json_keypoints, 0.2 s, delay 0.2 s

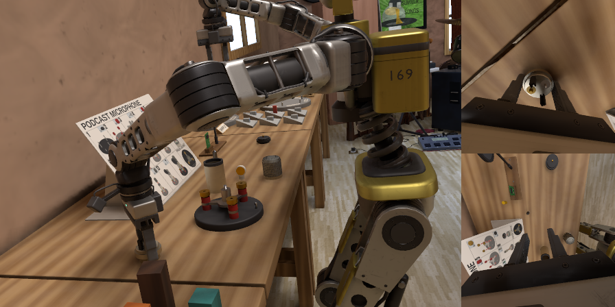R 441 -322 1146, 1 -5 -100, -99 -17 0, 37. L 455 315 843, 0 0 -100, 66 -76 0, 55. Base. Camera 29 1023 1256, 28 -92 -28, -96 -26 -13
{"right": {"points": [439.5, -315.3, 1266.1, 469.1, -317.1, 1146.3, 412.8, -326.6, 1146.2]}, "left": {"points": [454.7, 315.1, 963.0, 479.4, 286.5, 843.1, 430.3, 343.1, 842.9]}, "base": [0.0, 0.0, 0.000]}

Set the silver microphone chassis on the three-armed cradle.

{"left": {"points": [445.8, 298.8, 1002.6, 467.7, 274.6, 882.6, 423.8, 322.6, 882.5]}}
